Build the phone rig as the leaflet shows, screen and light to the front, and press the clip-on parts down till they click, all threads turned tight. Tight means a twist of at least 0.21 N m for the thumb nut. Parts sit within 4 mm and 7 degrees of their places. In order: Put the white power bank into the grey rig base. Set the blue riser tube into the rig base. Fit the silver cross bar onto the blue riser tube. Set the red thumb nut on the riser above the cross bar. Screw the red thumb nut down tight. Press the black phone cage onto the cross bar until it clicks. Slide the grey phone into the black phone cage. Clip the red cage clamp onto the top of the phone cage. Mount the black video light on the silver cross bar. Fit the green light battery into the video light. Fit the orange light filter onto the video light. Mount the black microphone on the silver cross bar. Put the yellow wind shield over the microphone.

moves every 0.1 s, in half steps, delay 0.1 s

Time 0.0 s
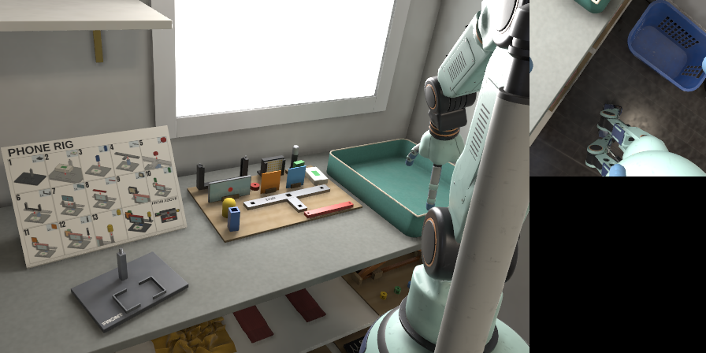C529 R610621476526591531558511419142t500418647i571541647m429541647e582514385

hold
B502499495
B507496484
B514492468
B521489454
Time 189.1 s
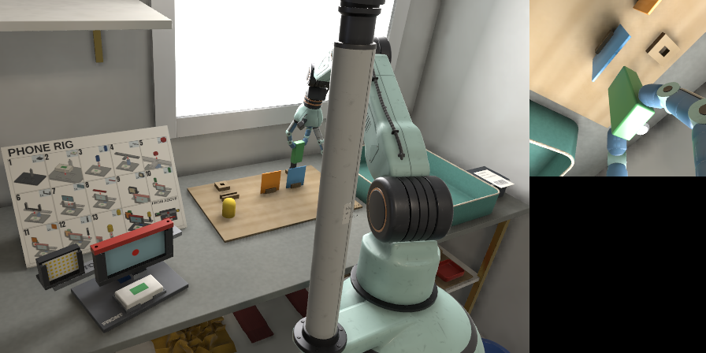C529 R541655584491599512439485578100t500382621i525514647m476513647e558555496

R443480435498496500500
R442488433
R440490431
R440492431498498500500
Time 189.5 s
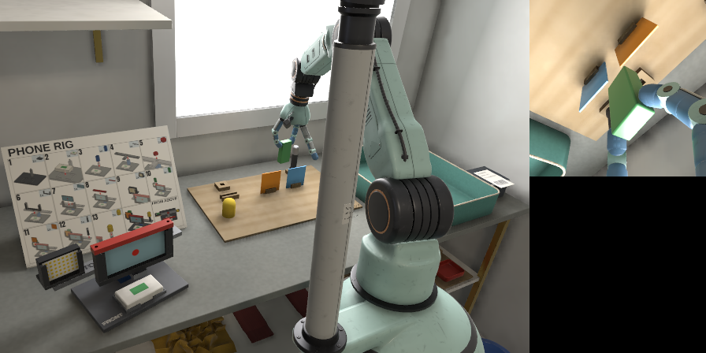C529 R530651572491599512438486577100t500382621i525514647m476513647e554547489

R440492433
R440492433
R442492433498498500500
R442492433
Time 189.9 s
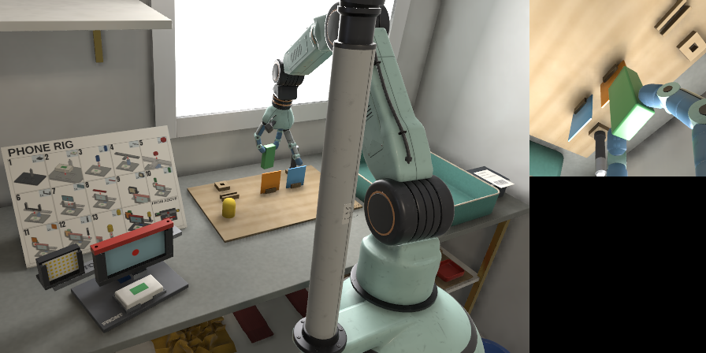C529 R515649555492599511437486576100t500382621i525515647m476513647e547539478

R440492433498498501500
R440490431
R442490433
R442492433498498500500
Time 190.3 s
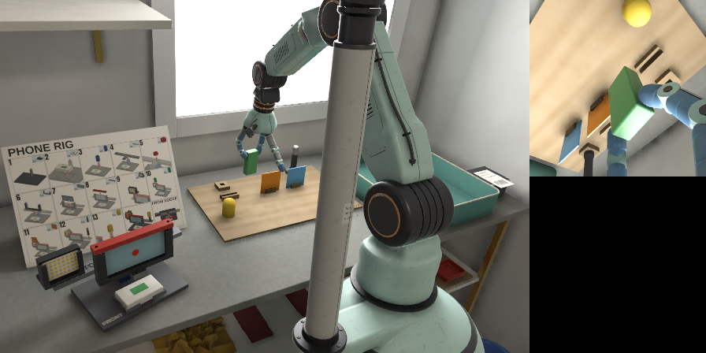C529 R501647540491599510436486576100t500382621i525515647m476513647e543534470

R440492433
R440492433500498500500
R440490433
R440492431498498500500
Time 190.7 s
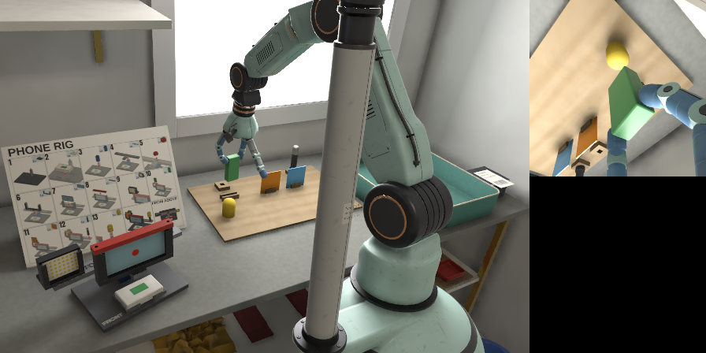C529 R489645527491599510435487575100t500382621i525515647m476513647e539532465

R440492433
R440490433
R440490433500498502500
R440492433
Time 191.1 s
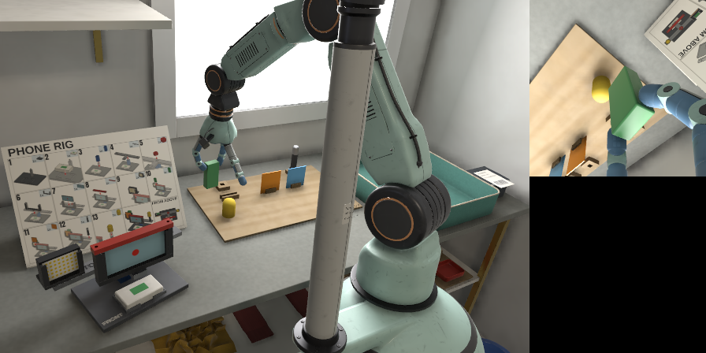C529 R474643511492599510434487574100t500382621i525515647m476513647e533531457

R440492433500498500500
R440490433
R440490433498498500500
R442492433
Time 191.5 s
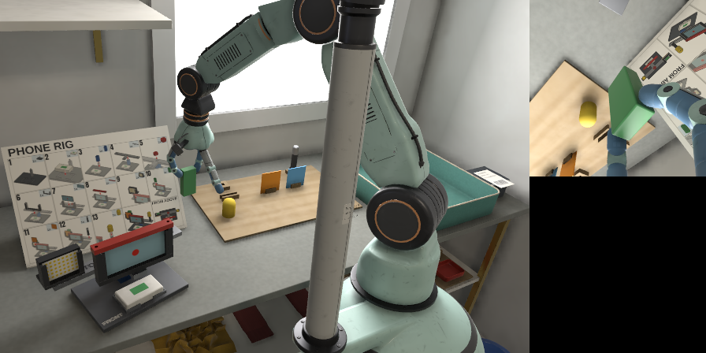C529 R460641496492599510433487573100t500382621i525515647m476513647e528531451

R440492433
R440492433500498502500
R440490433
R442490433500498500500
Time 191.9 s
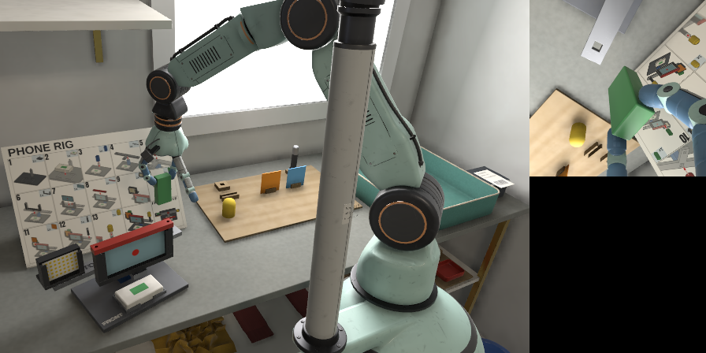C529 R447640481491599509433487573100t500382621i525515647m476513647e522533446

R440492431498498500500
R440492433
R440492433500498502500
R440490433
